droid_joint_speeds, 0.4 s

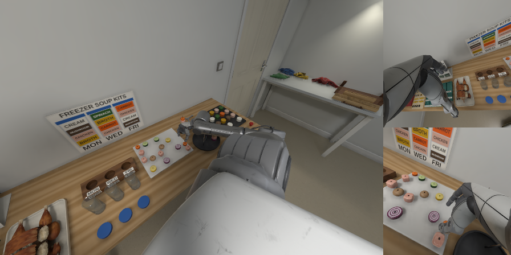R joints -20 57 2 110 49 -44 35, 458 -552 110, 9 28 -96, 96 -30 0, 34, tips 13 16 134, 16 86 136, 7 47 80, -11 44 71. L joints 112 67 -61 113 -87 97 -107, 474 118 636, 0 0 -100, -100 0 0, 104, tips 9 10 133, 25 -112 135, 6 -113 135, -11 -113 131. Torso joints 920. Base. Head -59 43. Camera 97 -73 764, 37 -63 -68, -86 -51 0

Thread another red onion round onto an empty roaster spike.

[0.26, -0.10, -0.34, -0.33, 0.10, 0.20, -0.37, 0.67, 0.000, 0.000, 0.000, 0.000, 0.000, 0.000, 0.000, 0.000, 0.000, 0.000, 0.000, 0.000, 0.00, 0.00, 0.00, 0.01, 0.00, 0.00, 0.00, 0.00, 0.000, 0.000, 0.000, 0.000, 0.000, 0.000, 0.000, 0.000, 0.000, 0.000, 0.000, 0.000, 0.000, 0.000, 0.000, 0.000, 0.00, 0.00]
